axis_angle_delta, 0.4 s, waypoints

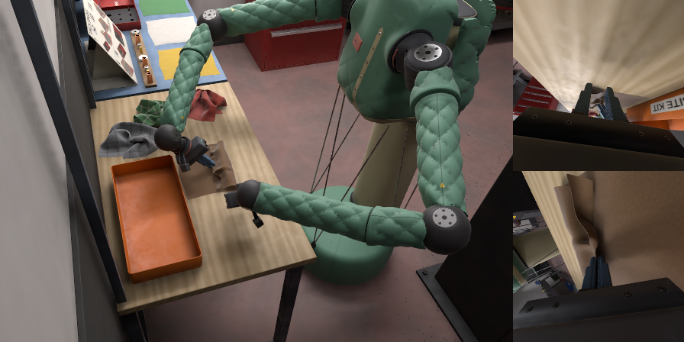R 718 68 871, -67 0 -74, 74 0 -67, 2. L 677 275 898, -1 -62 -78, 100 0 0, 24. Base. Camera 967 1176 2011, -25 -65 -72, -95 31 5

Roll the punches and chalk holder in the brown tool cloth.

right position: -0.7 0.0 0.5; rotation: -0.65 -0.30 -0.70 0.1; gripper: 2.2
left position: 0.0 0.0 0.0
base: 0.0 0.0 0.0
